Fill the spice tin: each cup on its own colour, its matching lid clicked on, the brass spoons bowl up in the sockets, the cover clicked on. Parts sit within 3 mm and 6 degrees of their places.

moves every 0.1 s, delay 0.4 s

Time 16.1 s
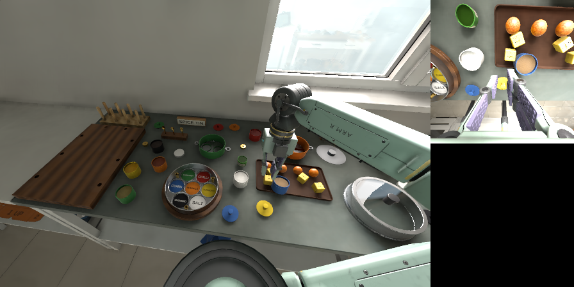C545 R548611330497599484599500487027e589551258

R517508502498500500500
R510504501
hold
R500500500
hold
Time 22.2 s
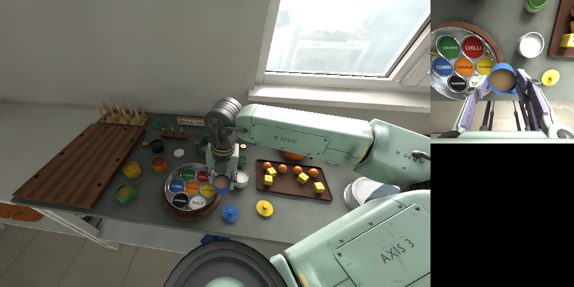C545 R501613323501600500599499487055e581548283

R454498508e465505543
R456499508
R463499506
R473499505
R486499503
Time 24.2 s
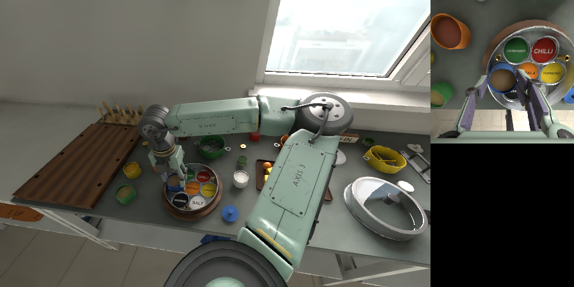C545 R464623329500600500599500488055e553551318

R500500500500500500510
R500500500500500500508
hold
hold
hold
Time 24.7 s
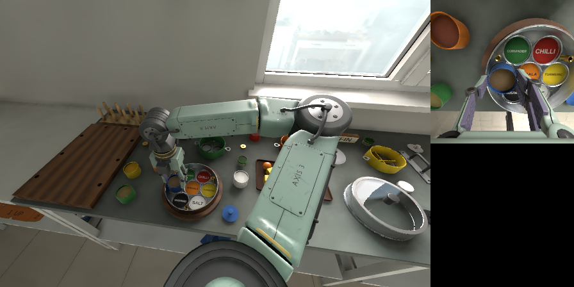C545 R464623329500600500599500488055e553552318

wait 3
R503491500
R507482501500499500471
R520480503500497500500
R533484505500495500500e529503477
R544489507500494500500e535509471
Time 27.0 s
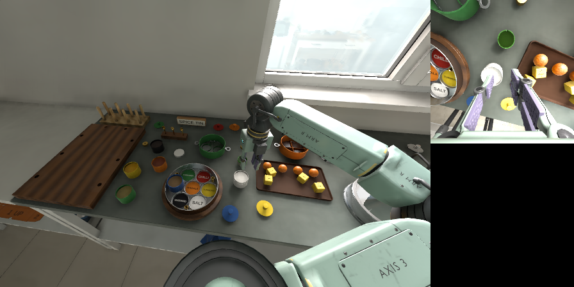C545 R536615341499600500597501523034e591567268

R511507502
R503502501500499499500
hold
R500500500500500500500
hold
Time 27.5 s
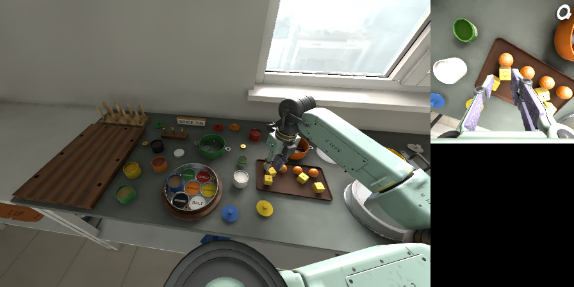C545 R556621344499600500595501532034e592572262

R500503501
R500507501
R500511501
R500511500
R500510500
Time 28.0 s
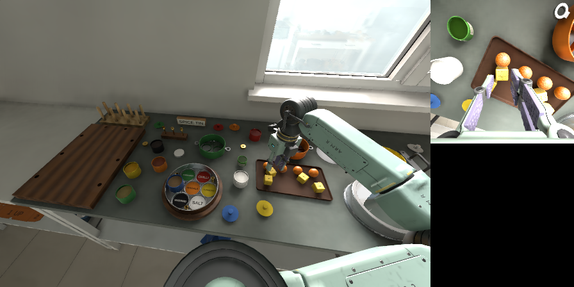C545 R556622344500600500595500532034e592572262

R500508500
R500506500
R500503500
R500501500
R500501500501500500493
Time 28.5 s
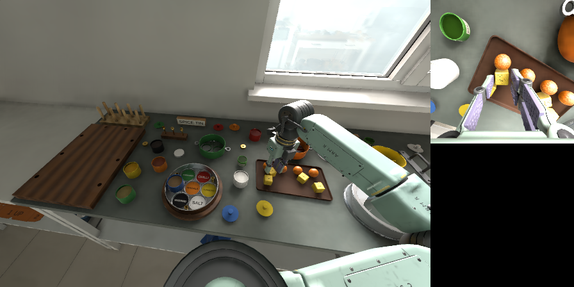C545 R556627345500600500595500532034e592574262

hold
hold
hold
hold
R500499500500500500497
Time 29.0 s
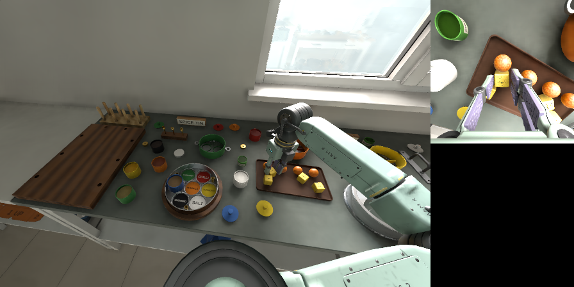C545 R556628345500600501595500532032e593575262

hold
R500500500
hold
R500499500
R500494500
R500489500
R501484499500501500500
R502482497499503500500
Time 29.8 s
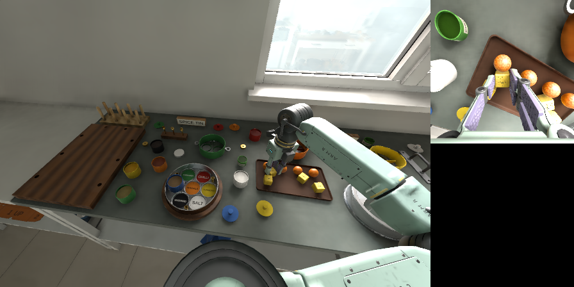C545 R556628345500600501595500532029e593575262

R506485493499507500500
R510492488500511500500
R514496484500515500500
R515499483500516500500
R514501483500516500500
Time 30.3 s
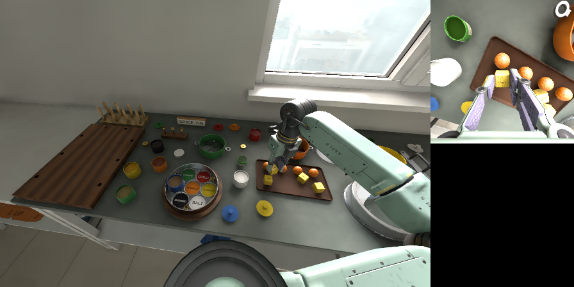C545 R557621344500600500596500529029e592571261

R513504485500515500500
R510510489500511500500
R505516494499506500500
R502517497
R501514499
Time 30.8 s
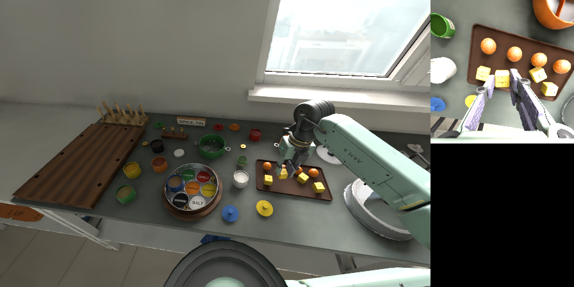C545 R564620335500600501600500502029e593570249

R500509500
R500506500
R500502500501500500500
hold
hold
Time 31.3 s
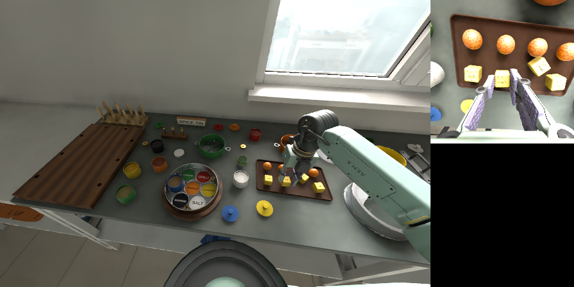C545 R566627333500600500600500494029e594573247

hold
R500500500500500500505
hold
hold
hold
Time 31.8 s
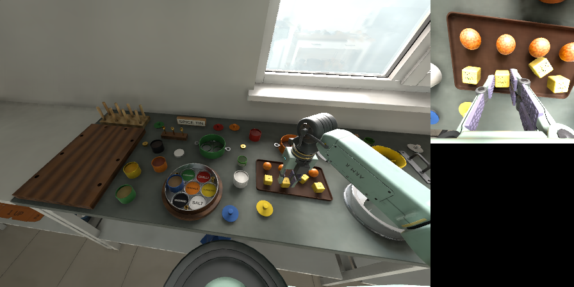C545 R566628333500600501600500494029e594574247

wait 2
R500492500e500500501
R502485500500498500500
R506485501500494500500
R510489502500490500500
R514494503500486500500
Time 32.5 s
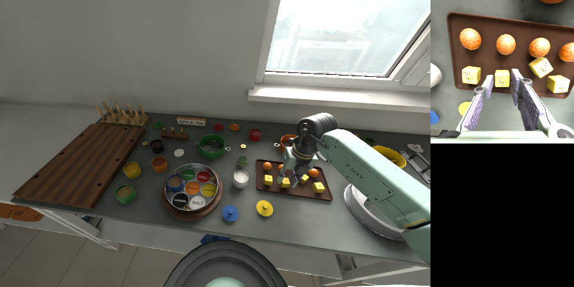C545 R566628333500600500600500494034e594574247

R516498503500484500500
R518500503500483500500
R517500503500483500500
R517499503500483499500
R517499503500483499500
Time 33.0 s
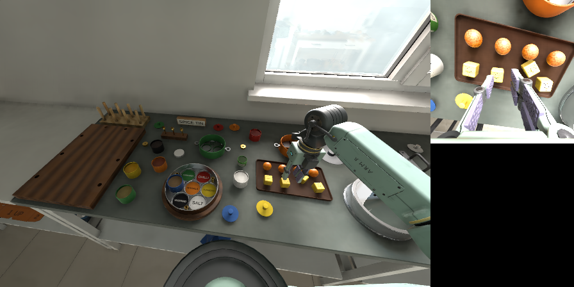C545 R571622334500600501599500511034e594573247

R517499503500483500500
R516500503500484500500
R515500503500486500500
R512500502500488500500
R507500501500493499500
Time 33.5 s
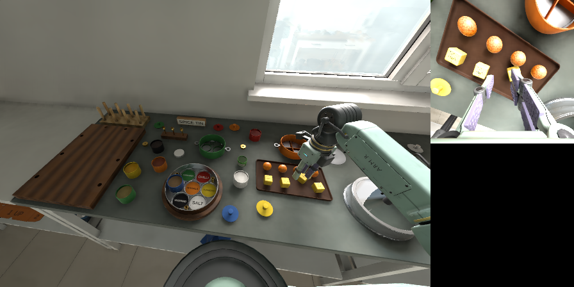C545 R580622336500600500591500542034e594573247

hold
hold
R499503501500500500500
R499507501500499500500
R500510500
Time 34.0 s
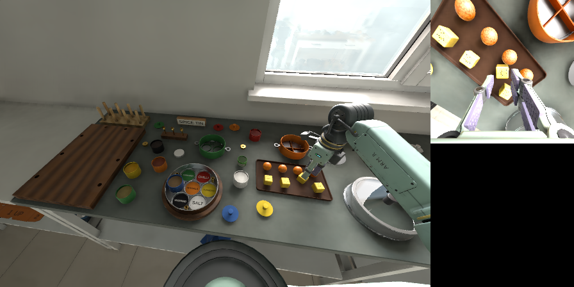C545 R586622337500600500580500559034e594573247

R500511500
R500510500
R500508500
R500506500
R500504500
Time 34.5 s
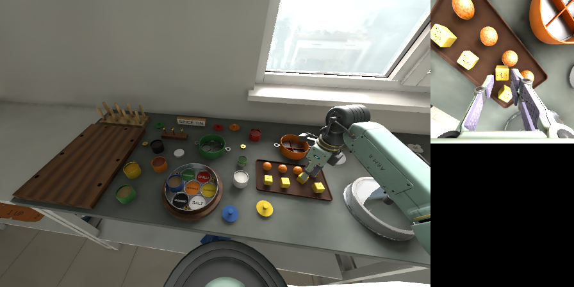C545 R586625337500600500580500560034e594575247

hold
hold
R500500500500500500493
hold
hold
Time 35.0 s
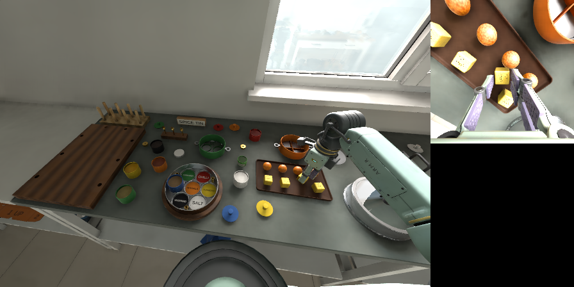C545 R586628337500600500580500560034e594577247

hold
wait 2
R500494500
R500488500500499500500
R500487499500495500500
R499491497500490500500
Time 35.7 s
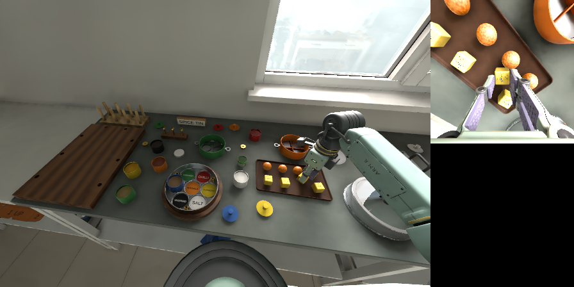C545 R586628337500600500580500560029e594577247

R498495496500486500500
R497498495500483500500
R497499495500482500500
R497500496499482500500
R497500496499482500500e501505498
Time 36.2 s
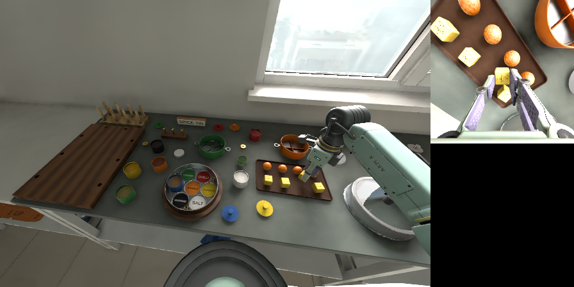C545 R586623336500600500572500570029e594574247

R497501495500482500500
R497500495500483500500
R497500495500483500500
R497500495500482500500
R498501495500482500500
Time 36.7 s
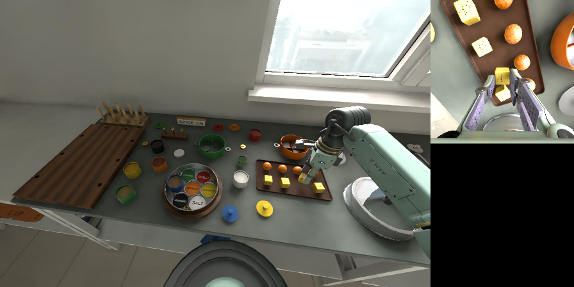C545 R584624333500600500544500590029e594576245

R497502496500484500500
R498505497500487501500
R499509498499492501500
R500512499499497500500
R500509500
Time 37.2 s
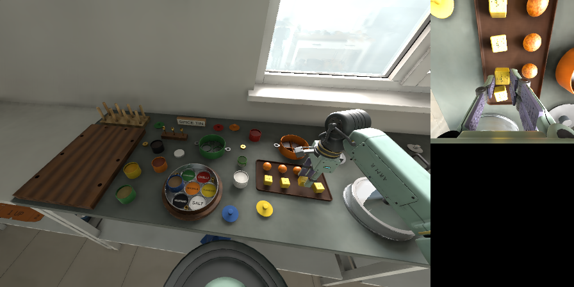C545 R583624331500600500514500599029e594577242

R500505500
hold
R500501500501500500500
R500500500
hold
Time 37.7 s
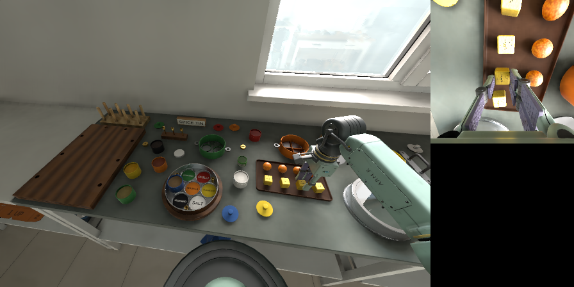C545 R582628330500600499506501600029e594579242

R500500500500500500505
hold
hold
hold
hold
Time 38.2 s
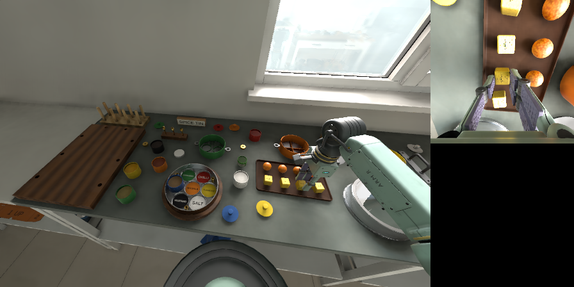C545 R582628330500600500506500600030e594579241

hold
R497490501
R493479502500501500536e500482504
R481471507500503500500e500476511
R467471511500505500500
R456479515500506500500
R450488517500507500500
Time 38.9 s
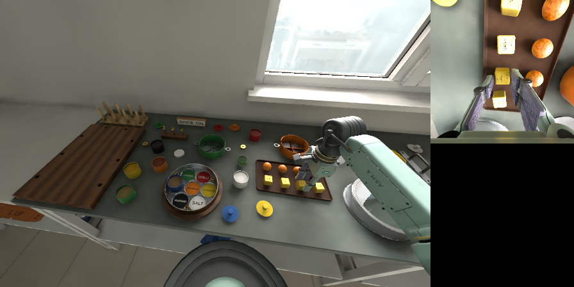C545 R581626331500600500506500600034e594576242

R449495517499508500500
R448497517500508501500
R448498517500507501500
R447498518500507501500
R448499518500508501500
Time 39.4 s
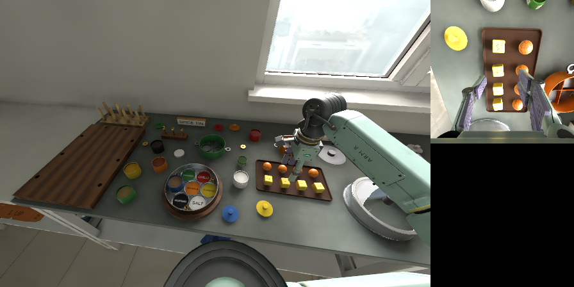C545 R561615337501600500517500599069e593567256

R448499518500508500500
R448499518501508500500
R448499517501507501500
R448500517500507501500
R447500518500508501500
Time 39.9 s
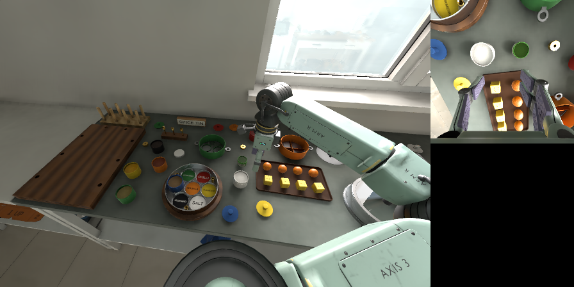C545 R533614347500600499531501595070e587562278

R447500518501508500500
R448501517501507500500
R448502517500507501500
R448502518500508501500
R448502518501508500500
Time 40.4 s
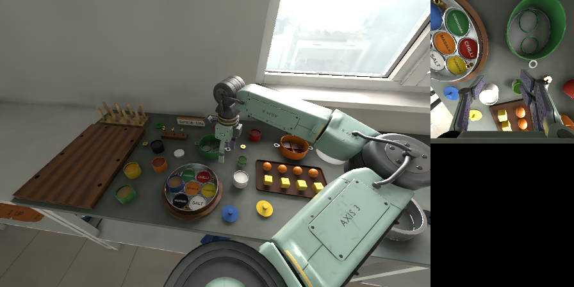C545 R504613356500600499545500590070e572557301

R448503517501507500500
R447503517501507501500
R448504518501508501500
R448504518501508500500
R447505518501508500500
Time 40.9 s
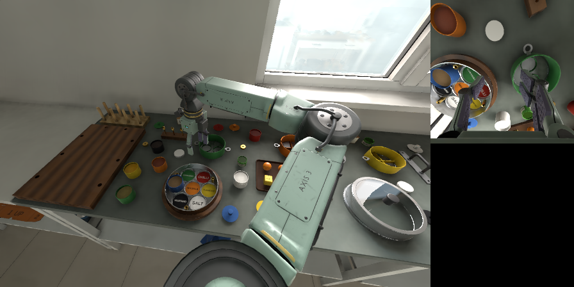C545 R476615365501600499557500582070e551555320

R447506518501507501500
R451507517500507501500
R462507513500506500500
R473506509501504500500
R488503505
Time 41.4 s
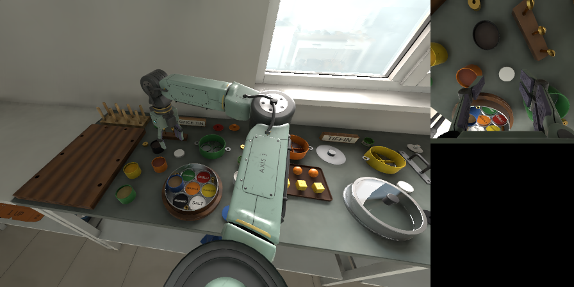C545 R448617374500600500568500573070e524557332

R497501502
hold
hold
R500507501
R499513502
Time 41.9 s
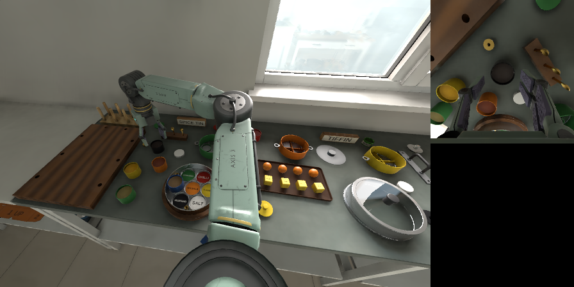C545 R432620379500600500573500568070e511559335

R499515502
R500512500
R500509500
R500506500
hold
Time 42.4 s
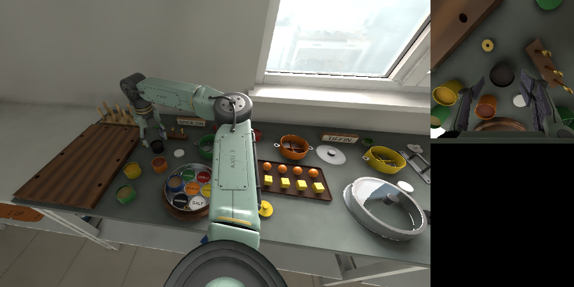C545 R432623380500600500573500568070e511561336

hold
R500500500500500500460
R500500500500500500460
R500500500500500500460
R500500500500500500460
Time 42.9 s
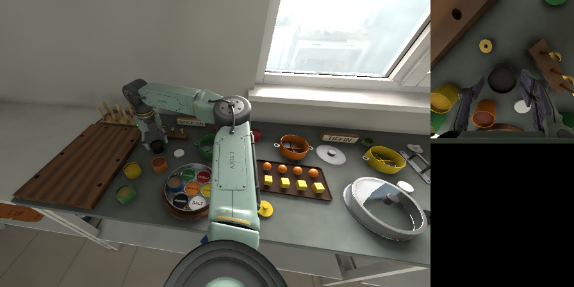C545 R432627380500600500573500568070e511562336

R500500500500500500460
R500500500500500500490
R500500500500500500490
R500500500500500500490
hold
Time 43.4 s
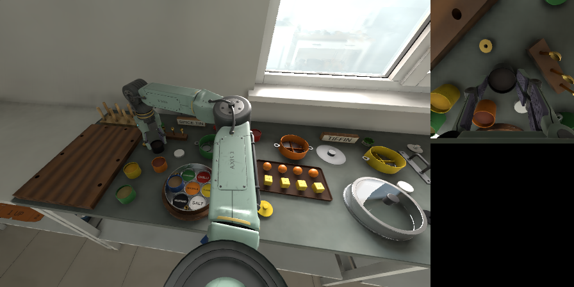C545 R432627380500600500573500568055e511562336

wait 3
R501491499
R502479496
R505466491
R509459484e513483494
R514464475e521483492
R520475466
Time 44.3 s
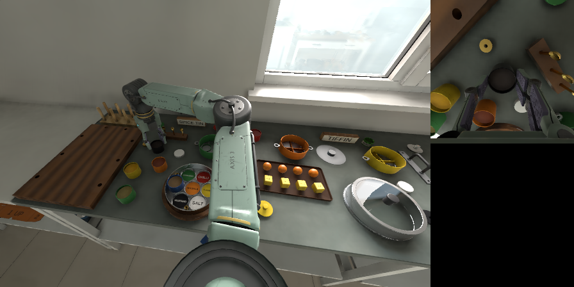C545 R433624379500600500573500568055e512560335

R524486459
R526493455
R526498454
R526500453
R527501452
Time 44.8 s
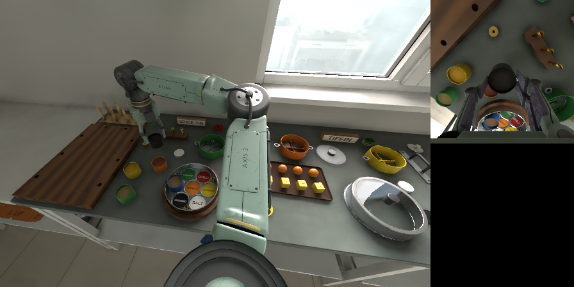C545 R440607367500600501573499568055e525551330

R526502453
R526504454
R526506453
R526508454
R525509456
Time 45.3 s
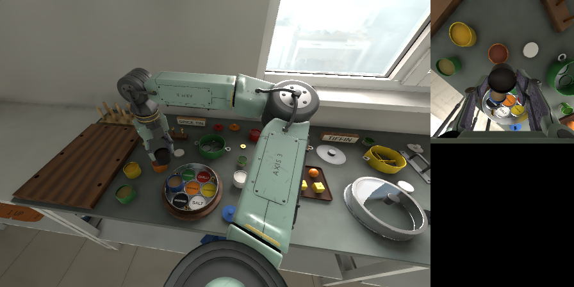C545 R454606343500600501573499568055e544547322

R519508466
R512506476
R506503488
hold
hold
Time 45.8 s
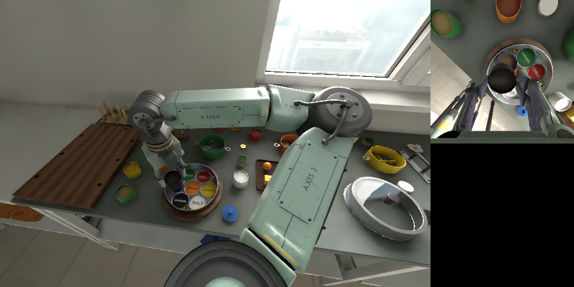C545 R468610319500600501573499568055e559547311

hold
R499508501
R499516501
R499520501
R500518500
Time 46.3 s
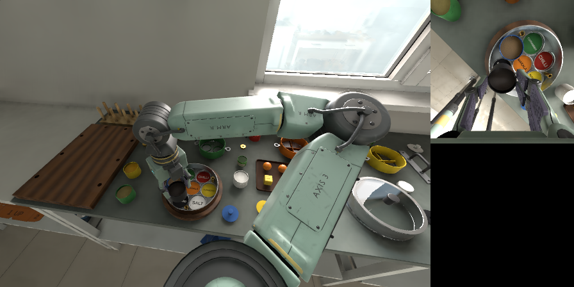C545 R470611315500600500573500568055e560547310

R500514500
R500511500
R500509500
R500507500
R500504500
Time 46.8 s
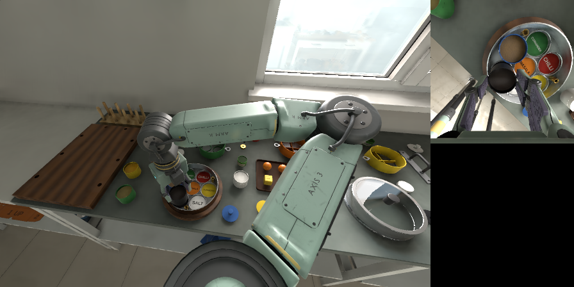C545 R470619315500600500573500568055e560550312

hold
hold
R500500500500500500510
R500500500500500500508
hold
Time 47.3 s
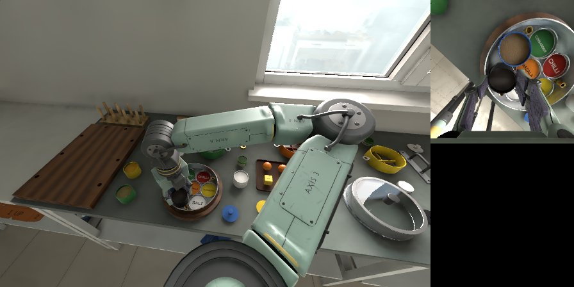C545 R470623315500600500573500568055e559551313

hold
hold
hold
R499490502500499500500e501501500
R497481504500497500507
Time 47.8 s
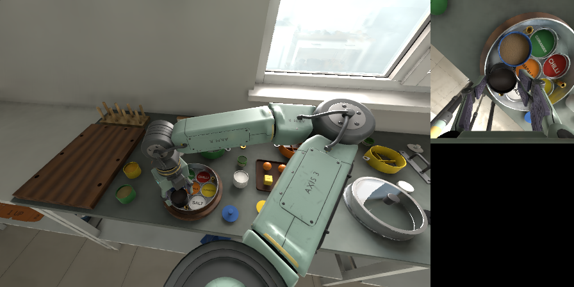C545 R470623315500600500573500568063e559551313

R492480511500491500500
R487486518500486500500
R484492523500483500500
R483496524500481500500
R483498524500481500500
R483499524500481500500
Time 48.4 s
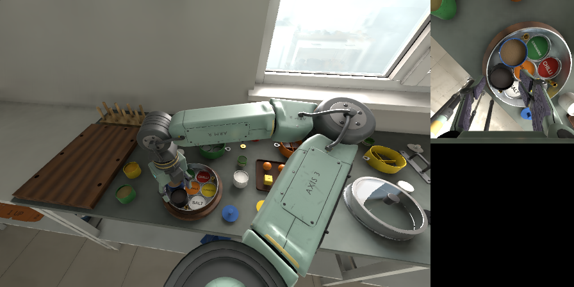C545 R467616318500600500567500575070e557551315

R483501524500481500500
R483501524501481500500
R483502524501482500500
R483503524500481500500
R483504524500481500500
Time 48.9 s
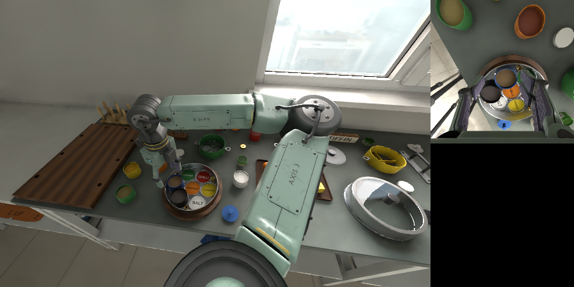C545 R458615331500600499537501593070e547555323

R483504524501481501500
R483506524501481501500
R484507523501482500500
R487506518501486500500
R491505512500491500500
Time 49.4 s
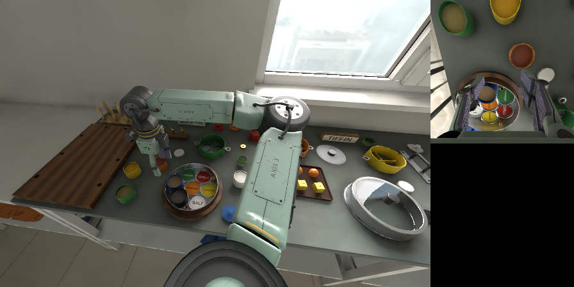C545 R449616344500600499503501600070e537559329

R496503506500495500500
R499501502
hold
hold
R499506500501501501500
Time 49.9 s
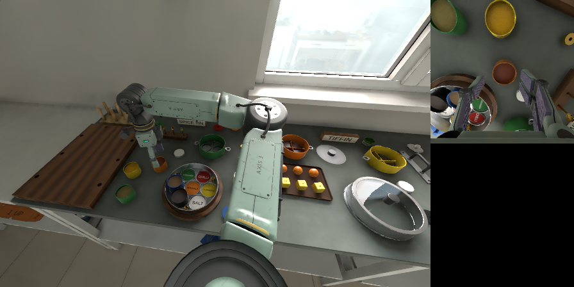C545 R442619353500600499478501598070e530562332

R499513500
R500515500
R500512500
R500509500
R500506499
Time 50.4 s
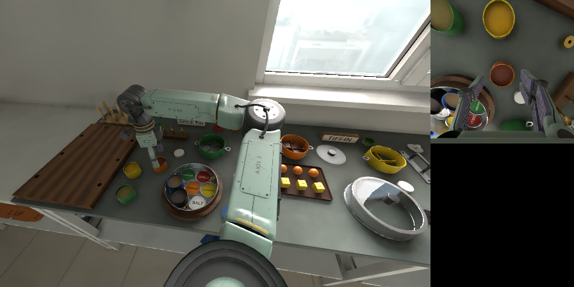C545 R442622353500600500478500597070e530563332

hold
hold
R500500501500500500460
R500500501500500500460
R500500500500500500460
